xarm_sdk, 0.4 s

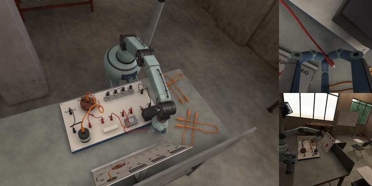R 639 -98 32, -4 -2 -100, -7 100 -2, 10, tips 0 -11 131, 14 7 132, -10 5 131. Base. Camera 1017 -499 1047, -52 33 -79, 42 90 10
arm.set_servo_cartesian([638.7, -98.3, 32.3, -179.0, -2.4, -176.0])
arm.set_gripper_position(58)
arm.move_thumb(0.0, -11.2, 131.4)
arm.move_index(14.1, 7.5, 131.7)
arm.move_middle(-10.3, 4.5, 130.8)
base.move(0.0, 0.0, 0.0)

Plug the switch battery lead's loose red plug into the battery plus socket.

arm.set_servo_cartesian([638.6, -98.3, 38.1, -179.1, -2.5, -176.0])
arm.set_gripper_position(0)
arm.move_thumb(0.0, -9.5, 130.5)
arm.move_index(8.1, 4.5, 127.8)
arm.move_middle(-5.4, 5.5, 128.8)
base.move(0.2, 0.0, 0.0)
